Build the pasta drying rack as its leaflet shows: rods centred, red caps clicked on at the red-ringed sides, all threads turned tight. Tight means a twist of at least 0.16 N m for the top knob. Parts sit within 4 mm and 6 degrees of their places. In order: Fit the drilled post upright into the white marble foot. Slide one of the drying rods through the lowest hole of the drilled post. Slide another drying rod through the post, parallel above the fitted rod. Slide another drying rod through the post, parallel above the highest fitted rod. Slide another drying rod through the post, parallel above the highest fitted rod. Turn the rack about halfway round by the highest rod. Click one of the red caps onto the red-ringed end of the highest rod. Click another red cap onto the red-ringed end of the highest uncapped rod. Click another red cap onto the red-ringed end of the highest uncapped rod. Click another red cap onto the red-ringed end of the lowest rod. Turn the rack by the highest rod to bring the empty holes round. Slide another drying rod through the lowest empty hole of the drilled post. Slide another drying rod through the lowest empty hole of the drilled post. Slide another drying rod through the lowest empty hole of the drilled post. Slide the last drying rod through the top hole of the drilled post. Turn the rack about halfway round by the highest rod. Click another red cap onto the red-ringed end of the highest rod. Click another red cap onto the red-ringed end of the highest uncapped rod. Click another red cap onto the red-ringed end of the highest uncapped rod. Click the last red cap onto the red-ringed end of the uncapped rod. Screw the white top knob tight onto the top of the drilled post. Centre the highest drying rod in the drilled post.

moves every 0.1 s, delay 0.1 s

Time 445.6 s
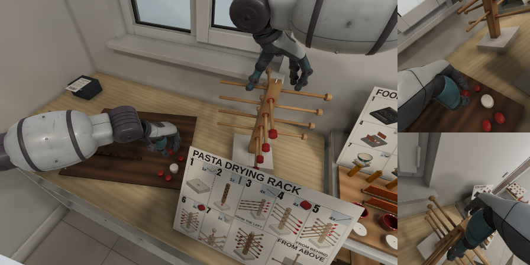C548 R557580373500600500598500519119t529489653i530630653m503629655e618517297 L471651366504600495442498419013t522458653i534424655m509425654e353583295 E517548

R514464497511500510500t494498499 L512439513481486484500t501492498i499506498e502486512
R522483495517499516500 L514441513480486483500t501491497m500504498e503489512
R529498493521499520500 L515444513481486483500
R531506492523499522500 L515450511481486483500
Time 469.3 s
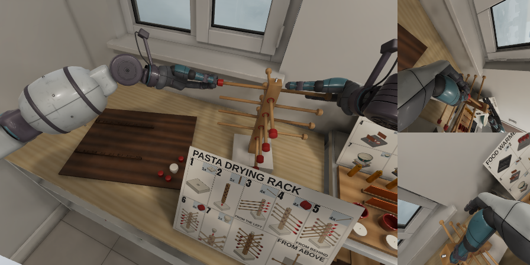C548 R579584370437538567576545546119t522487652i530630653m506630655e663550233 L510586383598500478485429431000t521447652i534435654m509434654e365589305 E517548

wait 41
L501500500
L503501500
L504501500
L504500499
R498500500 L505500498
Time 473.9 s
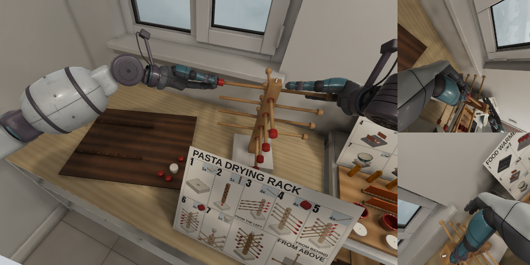C548 R579584370437538567576545546119t522487652i530630653m506630655e663550233 L511586383598500478485429431000t521447653i534435654m509434654e365590306 E517548

R495500501 L507500497
R492500501 L508500497
R490500502m500498500 L510500496
R488500502 L512500495t502487496i498506498m500503499
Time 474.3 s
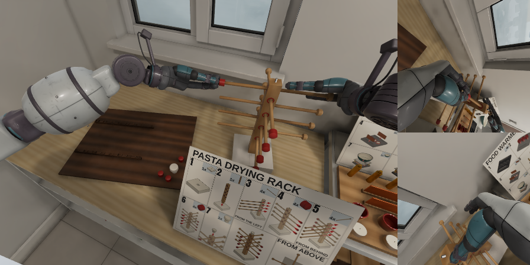C548 R579584370437539567577545546119t522487652i530630653m506633654e662550233 L512586383598500479485429431000t521448653i534435654m508436653e366590306 E517548

R486500503m500495501 L514500494t503477491i497510496m499507497
Rm500493502 Lt504471488i497513495m499509496
Rm501491503
Rm501489503 Lt504474489i497512495m500508497
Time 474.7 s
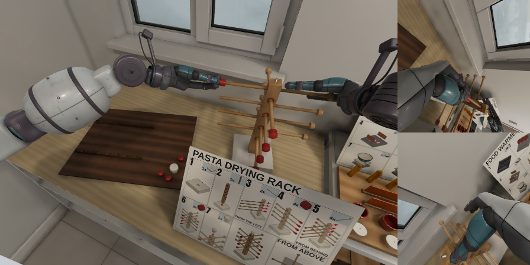C548 R579584370437539567577545546119t522486652i530630653m505636652e662551234 L513586383598501480486430430000t521446652i533436654m508438652e366590306 E517548

Rm501489504 Lt503479492i497510496m500506498
Rm500488504 Lt503479491i496511495m500506497
Rm500488504 Lt502484493i496510496m500505498
hold
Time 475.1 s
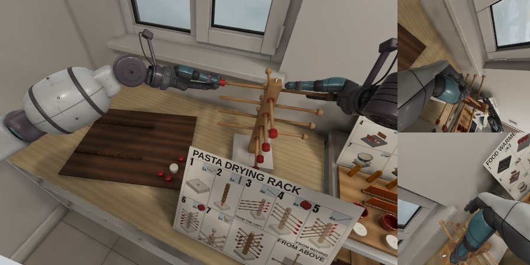C548 R579584370437539567577545546119t522486652i530630653m506634653e662551234 L513586383598501479486429431000t522443652i535435655m508437652e366590306 E517548

Rm500489503 Lt502480491i496513495m500508497
Lt503478490i496514494
R487500502 Lt503477489m500509496
R490500501 L509500496t503475488i495515493
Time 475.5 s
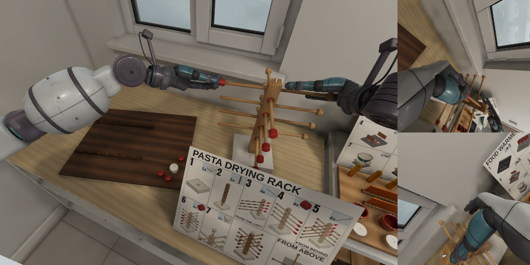C548 R579584370437539567577545546119t522487652i530630653m505630654e662550234 L513586383598501480486430430000t522443652i535434655m508437652e366590306 E517548

R494500501m501491503 L506500497
R497501500 L503500498499502500500
R501501499 L501501500t502475489i496516493
R505501498500501501500m501497500 L498500501500501500500
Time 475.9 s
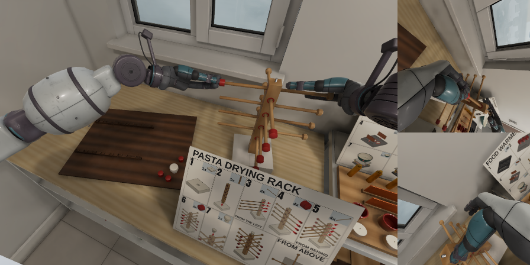C548 R579584370437539567576545546119t522487652i530630653m506625656e663551233 L512586383598501479485429431000t522443652i534433655m509437651e366590306 E517548

R509501498m500500499 L495500501t503476489
Rm500504498 L495500501t502480490i496512495m499508496
Rm499507498 Lt502481491
R500500500m499507498 Lt502480491
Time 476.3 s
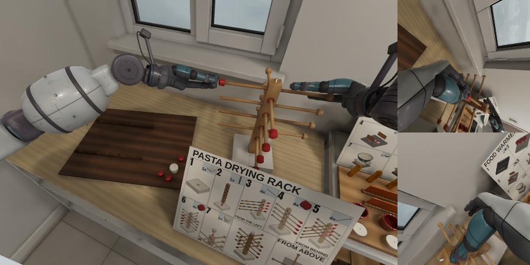C548 R582584369437538568577546546119t522487652i530630653m506623656e663551230 L511586383598501478485429431000t523443652i535434655m509436652e366590306 E517548

Lt502476489i496514494m498510495
Rm500502500
Li497515494
Lt503477489
